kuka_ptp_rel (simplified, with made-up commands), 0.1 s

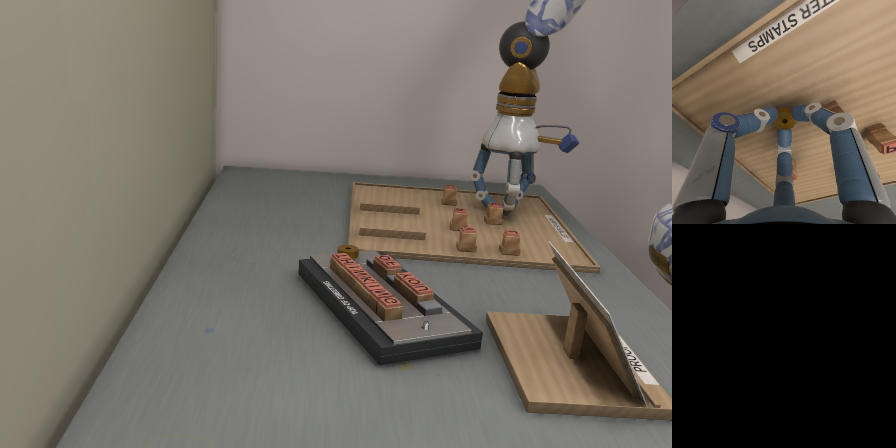R joints 31 27 6 123 -5 31 -52, 400 -164 23, -1 1 -100, 87 50 0, 19, tips 0 -17 145, 16 9 146, -15 10 145. Torso joints 541. Base. Camera 697 946 347, -2 -95 -32, -100 0 6

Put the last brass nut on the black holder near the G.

GRIP(18.2)
